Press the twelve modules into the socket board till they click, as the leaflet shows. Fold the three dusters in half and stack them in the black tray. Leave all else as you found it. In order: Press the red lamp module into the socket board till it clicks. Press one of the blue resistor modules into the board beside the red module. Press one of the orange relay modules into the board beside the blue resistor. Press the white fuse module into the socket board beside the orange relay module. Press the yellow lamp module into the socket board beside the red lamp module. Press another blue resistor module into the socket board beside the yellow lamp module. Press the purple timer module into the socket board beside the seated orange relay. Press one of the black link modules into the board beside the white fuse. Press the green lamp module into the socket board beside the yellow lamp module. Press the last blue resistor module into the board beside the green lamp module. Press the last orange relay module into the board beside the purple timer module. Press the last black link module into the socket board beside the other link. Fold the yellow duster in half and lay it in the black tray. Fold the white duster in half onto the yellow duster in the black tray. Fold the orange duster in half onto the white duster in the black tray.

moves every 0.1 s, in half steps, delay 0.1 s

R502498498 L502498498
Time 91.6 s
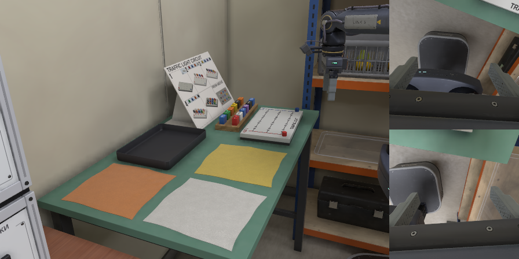C521 R640600613500600500520500598110e706519576 L612582535500600500520500598110e649519466

R502494498 L502494498
R502482498e500484500 L502482498e500484500
R500464496e500466500 L502466496e500466498
R500452496e500456500 L502452496e500456498
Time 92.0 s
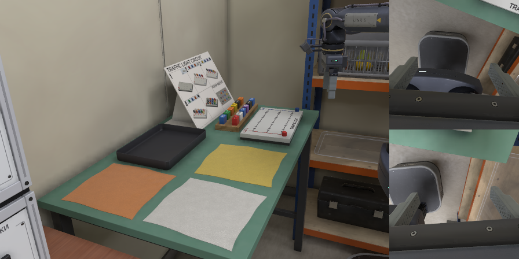C521 R640597613500600500520500598110e706518576 L612580535500600500520500598110e649519466

R502446498e502456498 L500446498e500456500
R502448498e502458498 L500448498e500458502
R502454498e500458500 L502456498e500458500
R502456498e500458500 L502458498e500458500
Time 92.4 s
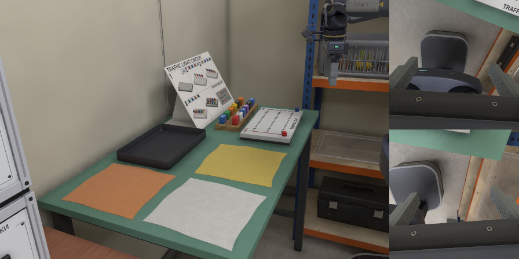C521 R640587613500600500520500598110e706509576 L612569535500600500520500598110e649509466

R502456498e500456500 L502458498e500456500
R502456496e500458500 L502456496e500456500
R502458496e500456500 L502458496e500456498
R502468498e498456502 L502466496e500456500
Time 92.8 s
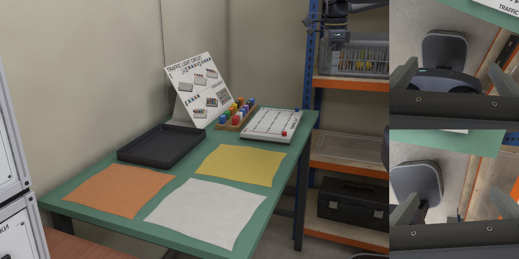C521 R640578613500600500520500598110e706500576 L612561535500600500520500598110e649500466

R500482498e496470502 L502482498e500470500
hold
hold
hold
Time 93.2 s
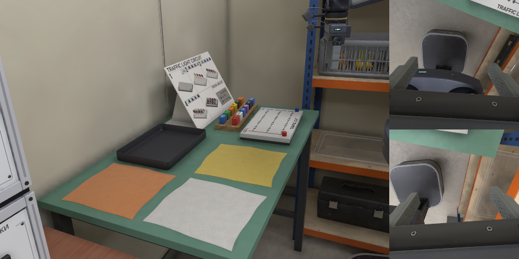C521 R640575613500600500520500598110e706494576 L612558535500600500520500598110e649494466

hold
hold
B506500500
B519500500
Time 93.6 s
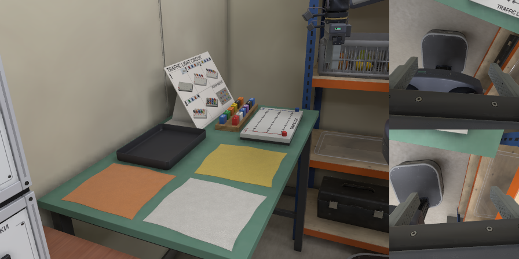C521 R640575613500600500520500598110e706494576 L612558535500600500520500598110e649494466

B535500500
B547500500
B557500500
B559500500
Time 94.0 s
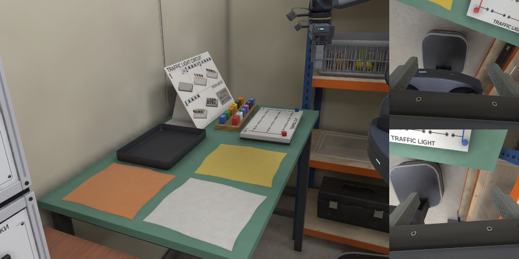C521 R625574616500600500520500598110e693494578 L597557538500600500520500598110e636494468

B557500500
B549500500
B539500501
B526500501
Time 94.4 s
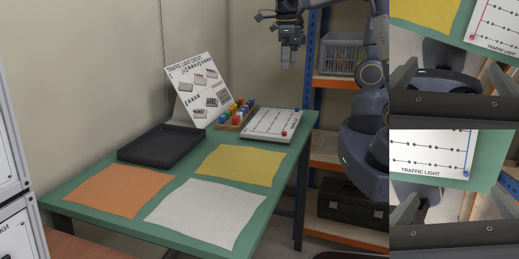C521 R602575620500600500520500598110e670494583 L574558543500600500520500598110e613494473

hold
hold
hold
hold
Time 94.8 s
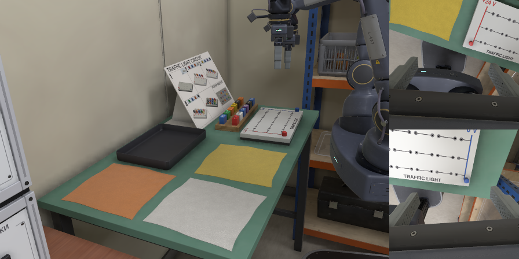C521 R599574621500600500520500598110e664494584 L571557543500600500520500598110e607494474

hold
hold
L502498496
hold
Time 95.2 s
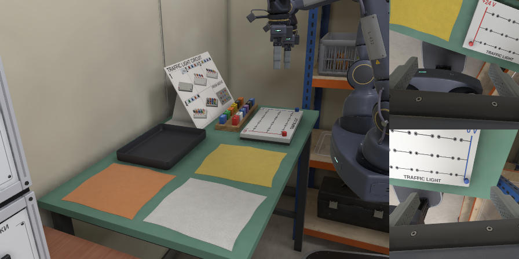C521 R598575621500600500520500598110e664494585 L570558543500600500520500598110e607494474

hold
R502498498
hold
R498500496500502500500 L501498490
R493502493500508500500 L500498482
R487504489500512500500 L497498470
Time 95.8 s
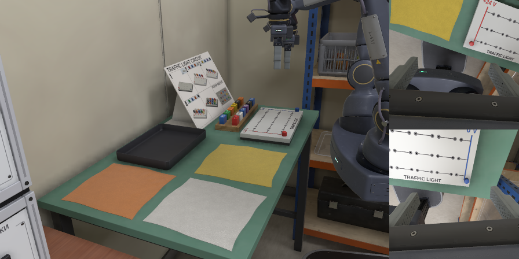C521 R598575621500600500521500598110e664494585 L570557542500600500520500598110e607494474

R483506486500516500500 L494498461
R476510483500522500500 L491498449
R470514483500526500489 L490500439
R466516480502530500500 L491500435
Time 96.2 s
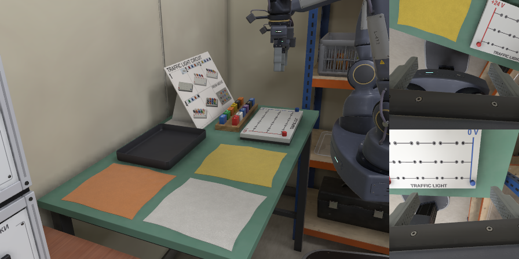C521 R593577619501600500534500594110e661494586 L569557534500600500520500598110e608493468

R462518476502534502480 L489498431
R460518474500536502500 L489498431
R458518476500536500488 L489498431
R456520477500536500500 L489500431
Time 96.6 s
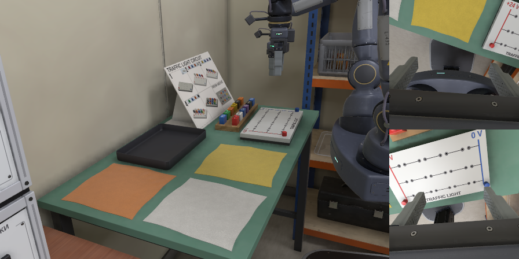C521 R585581614500600500556500583083e655495589 L566558520500600500520500598110e611492458

R458520478500536500491 L487500430
R460518478500536502500 L489498431
R458518476500536502491 L489498433
R458520476500538500500 L489500431
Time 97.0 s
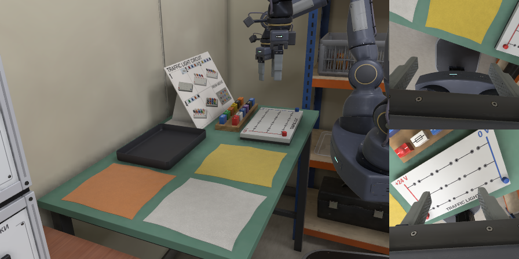C521 R574586609500600500578500563063e645497593 L563558504500600500520500598110e616492447

R456520475500538500491 L487500430
R456520477500538502500 L489498431
R460520478500536502492 L489498433
R460520480500536500500 L491500435
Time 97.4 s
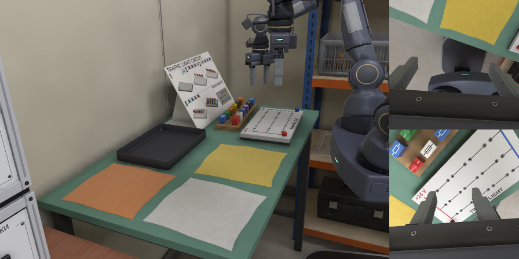C521 R565591605500600500592500539046e635499594 L560558490500600500520500598110e620493440

R460524482500536500494 L489500435
R460526482500536500500 L490498441
R461528484500536500500 L491498449
R461530486502536502500 L496500461
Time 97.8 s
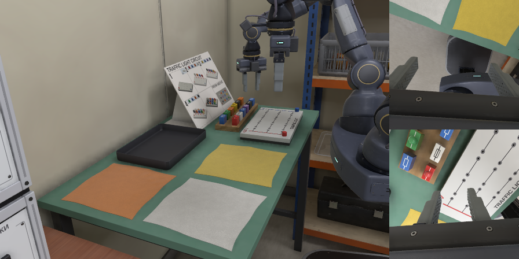C521 R557595601501600500599499517040e628501594 L557558479500600500520500598110e622493436

R463534488502538502500 L497500472
R467534491500536502500 L500498484
R468536495500536500500 L501498494
R472536499500534500500
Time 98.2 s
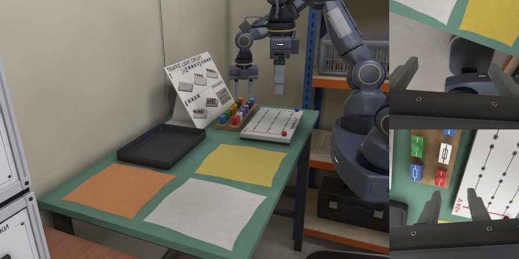C521 R548604599500600500599500486040e616506593 L556558474500600500520500598110e624494435

R476534500500530500500
R482530502500526502500
R486524501500520502500
R490518503500516502500
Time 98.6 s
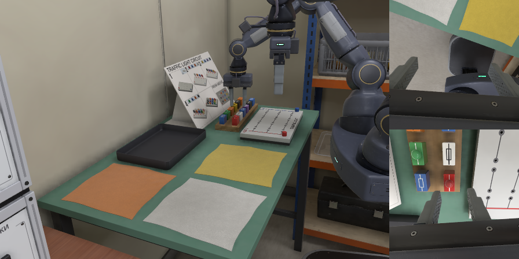C521 R544610600500600500595500469040e611509592 L556558474500600500520500598110e624494435

R494514501500512500500
R498508502500508500500
hold
R502500500
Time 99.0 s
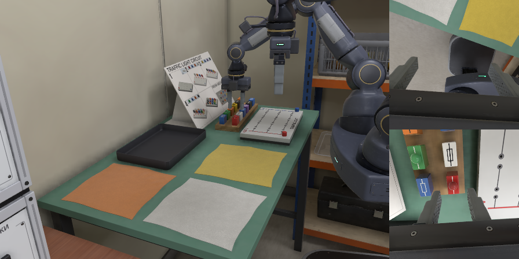C521 R543613600500600500592500462040e608510592 L556558474500600500520500598110e624494435

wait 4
R502496498 L504498498
hold
hold
hold
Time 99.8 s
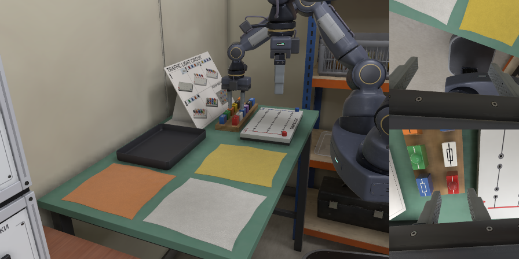C521 R543613600500600500592500462040e608510592 L557558474500600500520500598110e624494434

R502510500
R502522500
R502534500
R500538502
R500542500e481520510
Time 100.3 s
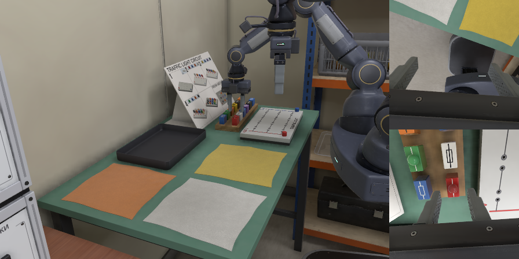C521 R543617600500600500592500462040e606512592 L557558474500600500520500598110e624494434

R500540500
R502534500
R502526500
R502514500
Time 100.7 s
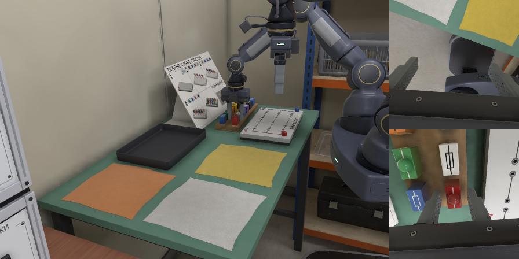C521 R543625600500600500592500462040e602516594 L557558474500600500520500598110e624494434

hold
hold
hold
R500498498502500500460
hold
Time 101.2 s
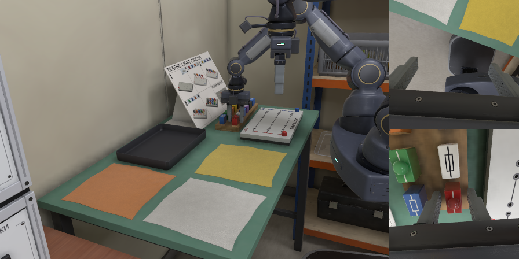C521 R543627600500600500592500462040e601517594 L557558474500600500520500598110e624494434

hold
hold
hold
hold
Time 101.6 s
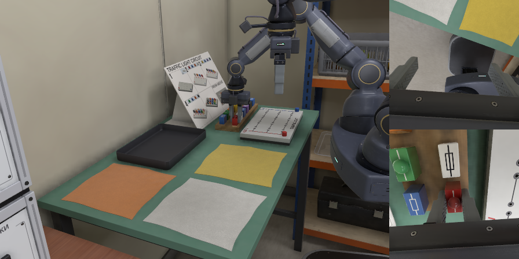C521 R542627600500600501592500462021e601517594 L557558474500600500520500598110e624494434

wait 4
R500486500
R502474500
R502458500
R504450500
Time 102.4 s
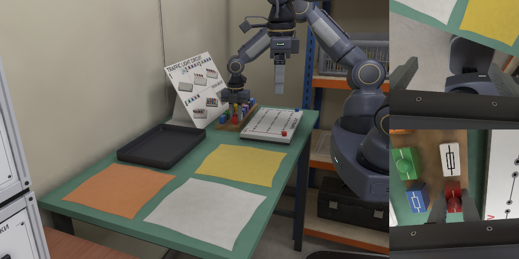C521 R542625600500600501592500462021e602515593 L557558474500600500520500598110e624494434

R515442510
R530446521
R547464533500502500500
R556484542
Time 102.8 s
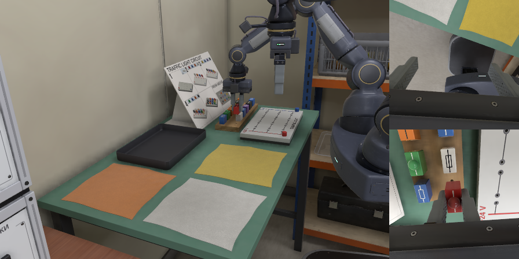C521 R545614602500600501592500462021e609510593 L557558474500600500520500598110e624494434

R560496544
R562498546
R562498544500502500500
R562498544
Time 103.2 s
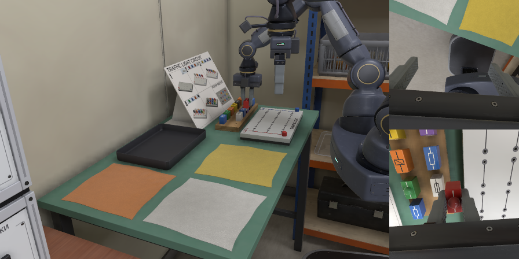C521 R557612611500600501592500461021e618506596 L557558474500600500520500598110e624494435

R562498544
R562498546
R560498546
R558502542
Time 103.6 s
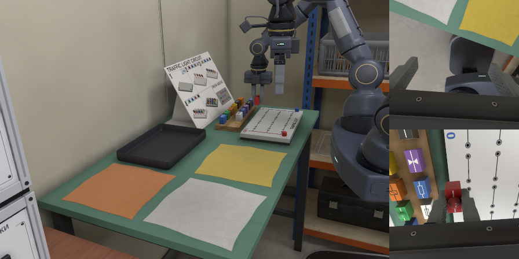C521 R570612621500600501592501460021e627504598 L557558474500600500520500598110e624494435

R549516535
R536528526500502498500
R521532514
R508526503500500500500
